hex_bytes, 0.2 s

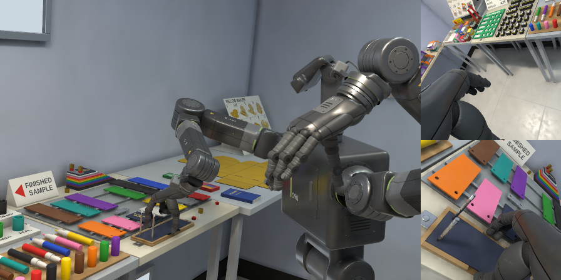R -84 533 1407, 1 100 2, -86 0 51, 61, tips 15 9 124, 24 85 126, 6 85 125, -10 40 65, -22 39 59. L 169 202 792, 0 100 0, 95 0 31, 96, tips 15 12 123, 21 -106 124, 4 -106 125, -13 -107 122, -28 -104 102. Base. Camera 556, 2 19 98, 100 -10 0

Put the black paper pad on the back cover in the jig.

7F48088098008008005DD800800800800800800800800800800800800800800800800800800800800800000800800800800800800800800800800800800800800800800800800
